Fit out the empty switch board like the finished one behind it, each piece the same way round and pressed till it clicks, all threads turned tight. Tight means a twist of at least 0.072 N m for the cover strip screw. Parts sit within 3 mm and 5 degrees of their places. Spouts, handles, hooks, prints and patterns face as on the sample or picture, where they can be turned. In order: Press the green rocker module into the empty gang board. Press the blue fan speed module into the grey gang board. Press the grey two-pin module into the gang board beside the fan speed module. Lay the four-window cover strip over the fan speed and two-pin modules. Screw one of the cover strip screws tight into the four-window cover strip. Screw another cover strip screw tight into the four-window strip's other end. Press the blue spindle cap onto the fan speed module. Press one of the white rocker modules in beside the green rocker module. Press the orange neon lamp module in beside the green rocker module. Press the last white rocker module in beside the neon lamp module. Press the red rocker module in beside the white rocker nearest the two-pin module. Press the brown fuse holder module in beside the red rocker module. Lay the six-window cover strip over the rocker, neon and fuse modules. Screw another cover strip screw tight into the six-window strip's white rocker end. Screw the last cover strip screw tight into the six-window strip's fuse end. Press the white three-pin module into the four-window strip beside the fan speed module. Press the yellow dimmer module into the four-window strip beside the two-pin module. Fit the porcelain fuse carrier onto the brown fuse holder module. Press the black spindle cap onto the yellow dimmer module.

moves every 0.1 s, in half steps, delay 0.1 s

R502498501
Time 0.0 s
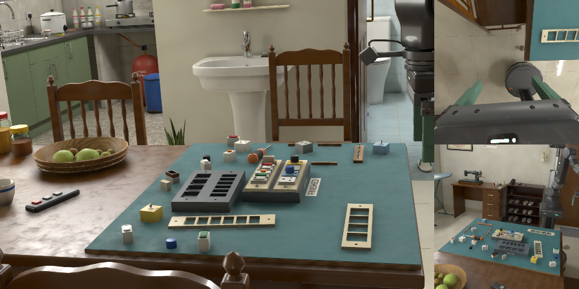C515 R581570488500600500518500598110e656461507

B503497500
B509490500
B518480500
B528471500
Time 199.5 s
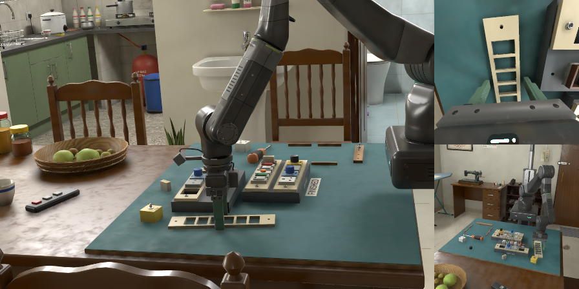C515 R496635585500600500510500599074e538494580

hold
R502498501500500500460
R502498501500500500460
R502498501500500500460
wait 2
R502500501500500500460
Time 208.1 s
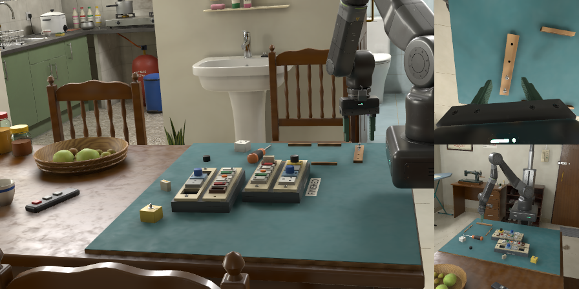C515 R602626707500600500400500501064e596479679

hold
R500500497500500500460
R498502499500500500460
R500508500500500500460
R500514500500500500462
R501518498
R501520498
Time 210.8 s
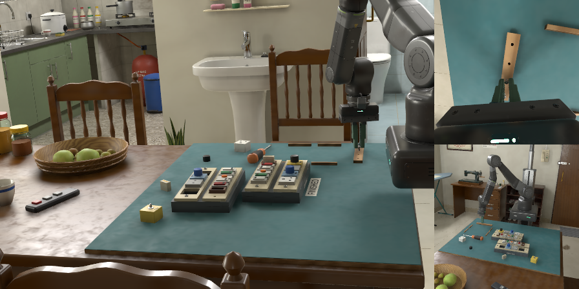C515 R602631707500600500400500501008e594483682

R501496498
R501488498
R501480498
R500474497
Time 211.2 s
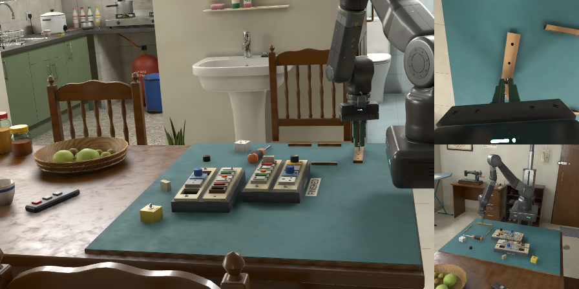C515 R602629707500600500400500501007e595482681

R497474497
R491478495500498500500
R473474485499492502500
R447460473500484500500
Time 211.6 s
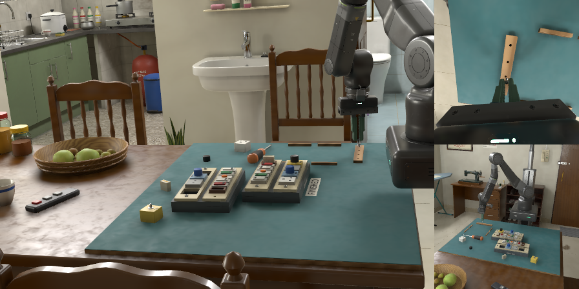C515 R601624706500600500400500500007e595478678

R422452462500476500500
R402456451500470500500
R392470448499468502500
R391486446499466502500
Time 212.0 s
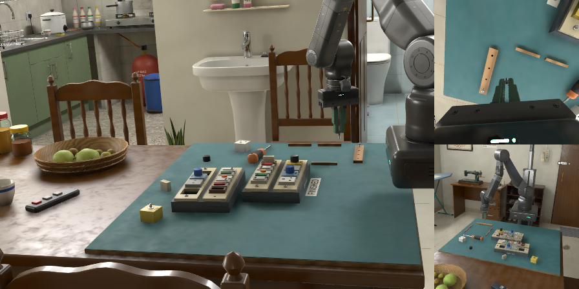C515 R583615698501600500402501481007e587471665

R389496448499466502500
R388500447500466500500
R389500445500466500500
R389500445500466503500
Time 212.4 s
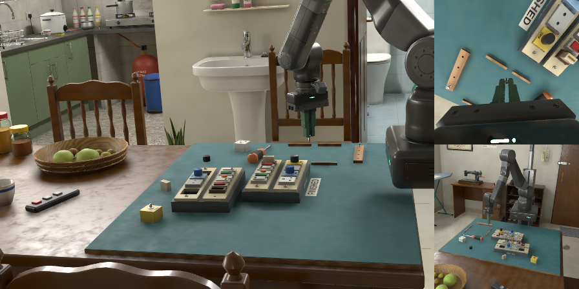C515 R559614686501600500410501457007e574471653

R391498446499466502500
R389498448499466502500
R389500448499466502500
R391500446499466502500
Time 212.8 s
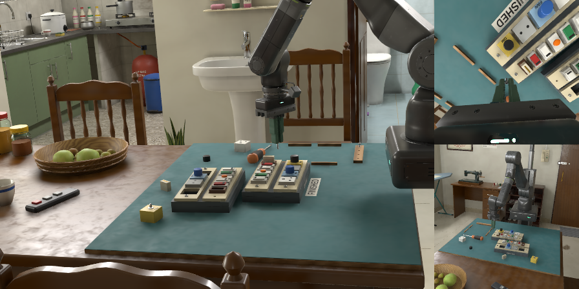C515 R535614675501600500424501435007e562473642

R395498447500468503500
R401498450500470503500
R414504459500474500500
R433514467500480500500
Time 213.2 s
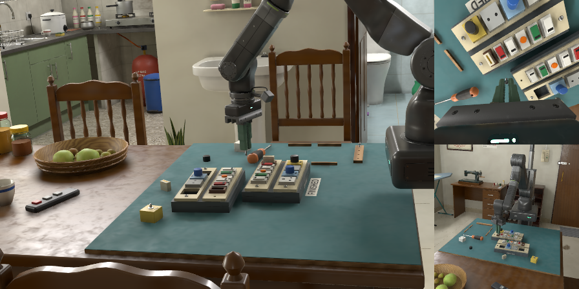C515 R512615664500600500441500419007e553478633

R457520479499486502500
R478518489
R493512496
R500504497502500501500
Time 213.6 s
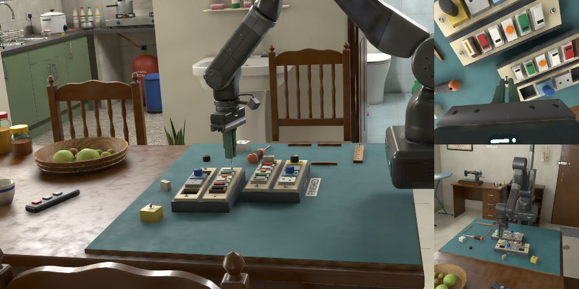C515 R504619660500600500448500415007e547483630

R503500500
hold
hold
hold
hold
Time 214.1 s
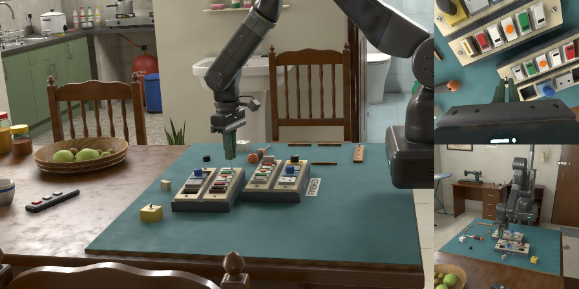C515 R504619660500600500448500414007e546483630

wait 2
R499506502
R497516503
R499520502
R501516498
R503514500
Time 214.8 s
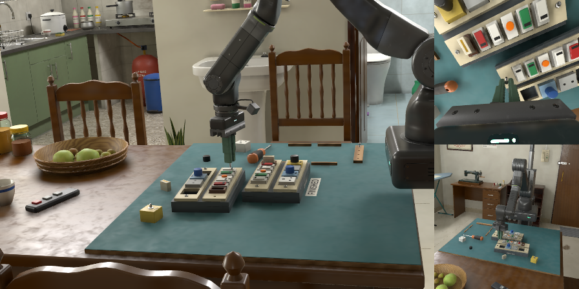C515 R503622660500600500448500414007e545486630

R503512500
R501508498
hold
hold
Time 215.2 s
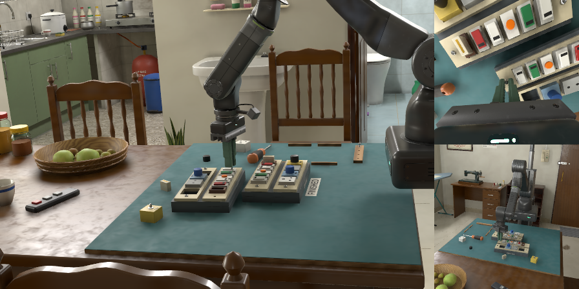C515 R504625660500600500448500414007e543487631

hold
R503504500
R503508500500506500500
R501506498500546500500
R503504500500588500500
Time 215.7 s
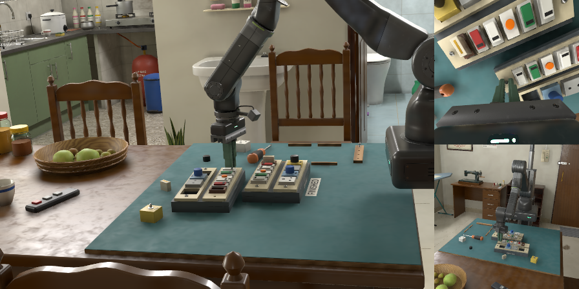C515 R504626660500600500447500415007e543488631

R503504500500608500500
R503504500500612500500
R501504498500612500500
R501504498500612500500
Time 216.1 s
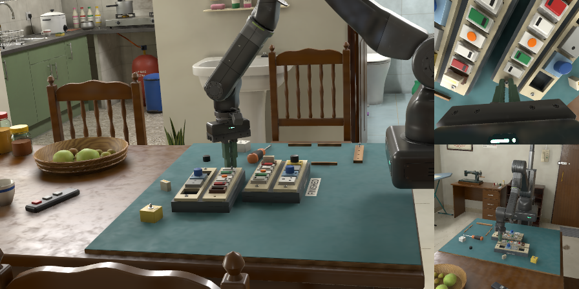C515 R504626660500600500404500471007e543488631

R501504498500612500500
R500504500500612500500
R500502500500614500500
R500502500500614500500
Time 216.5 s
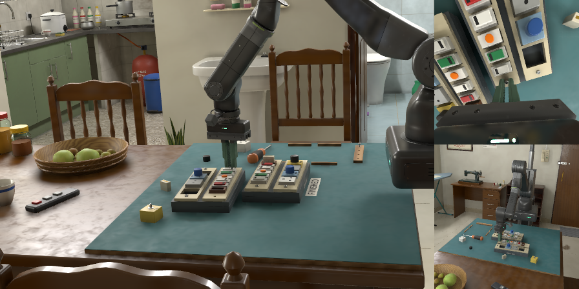C515 R504626660500600500414500551007e543488631

R500502500500612500500
R500502500500612500500
R500502500500612500500
R500502500500614500500
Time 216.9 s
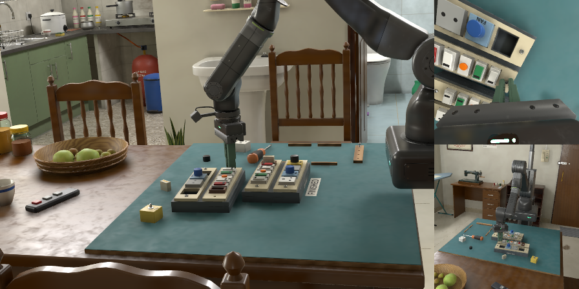C515 R504626660501600500480500598007e543488631

R500502500502614501500
R500502500502612501500
R500502500500612500500
R500502500500612500500
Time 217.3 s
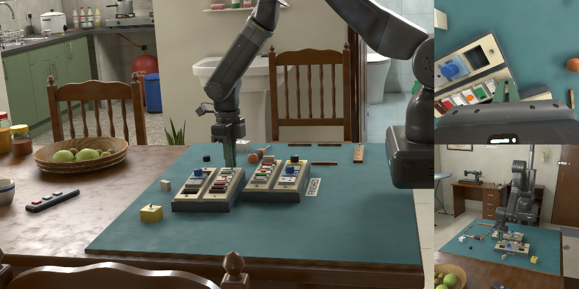C515 R504626660500600500558500581007e543488631

R500502500502612501500
R502502501502614501500
R502502501502614501500
R502502501500612500500
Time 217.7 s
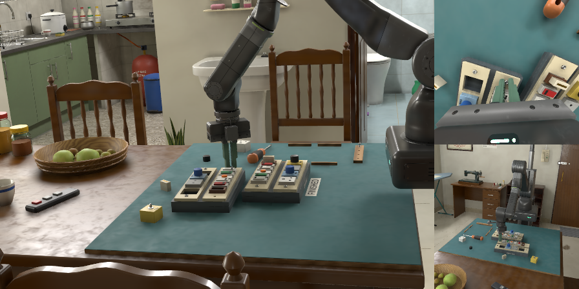C515 R504626660500600500599500512007e543488631

R502502501500612500500
R502502501500612500500
R502502501500612500500
R502502501500614500500
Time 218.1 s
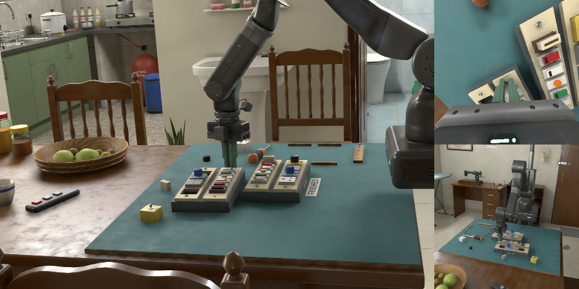C515 R504626660500600500576500435007e543488631

R502502501501614498500
R502502501501606498500
R502502501502566501500
R502502501502524501500
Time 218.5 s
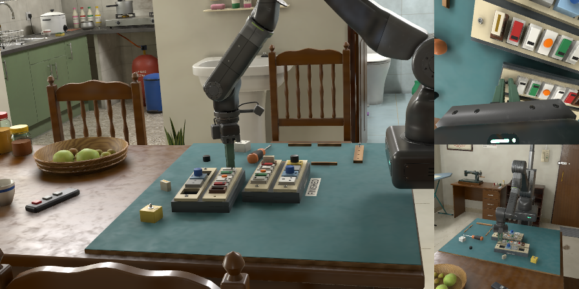C515 R504626660500600500505500400007e543488631

hold
hold
R502502501500500500510
R502502501500500500505
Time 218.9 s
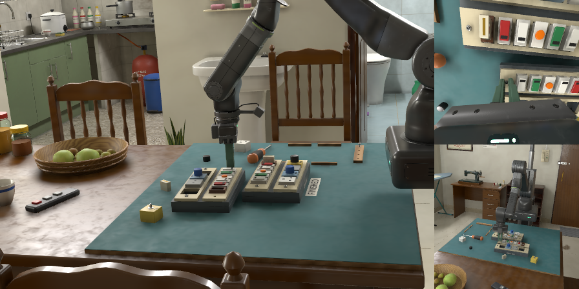C515 R504626660500600500494500400007e543488631

hold
hold
hold
hold
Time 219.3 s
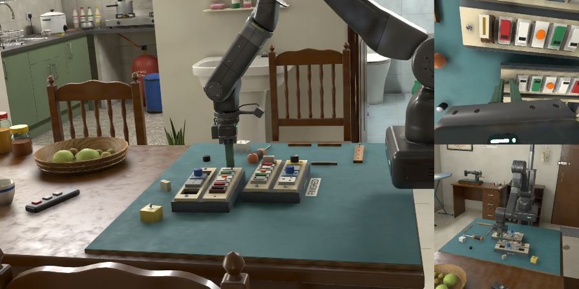C515 R504626660500600500494500400012e543489631

R503498497500494500500
R501498498500454500500
R501498498500412500500
R503498500500394500500
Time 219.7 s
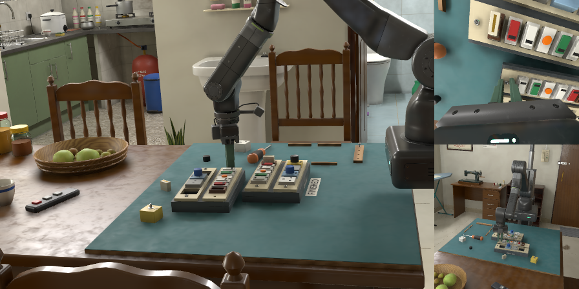C515 R504626660500600500517500402012e543489631

R503498500500390500500
R501498498500388500500
R501498498500388500500
R501500498499390502500
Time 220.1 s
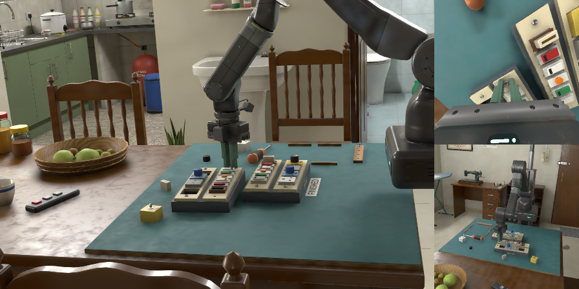C515 R504626660500600500584500446012e543489631

R501500498499390502500
R500498500500388500500
R503498500500388500500
R503498500500388500500
